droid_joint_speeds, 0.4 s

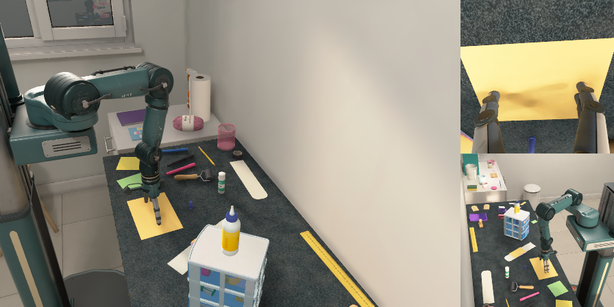R joints 65 -91 85 112 1 -17 -69, 300 -41 20, 0 0 -100, -6 100 0, 106, tips 0 -64 122, 10 63 123, -10 63 123. Torso joints 810. Camera 154 -1012 834, 34 78 -52, 93 -37 4

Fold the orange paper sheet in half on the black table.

[-0.02, 0.02, 0.07, -0.07, 0.00, 0.00, 0.00, 0.00, 0.000, 0.010, 0.000, 0.000, -0.012, 0.000, 0.000, -0.008, -0.001, 0.000]
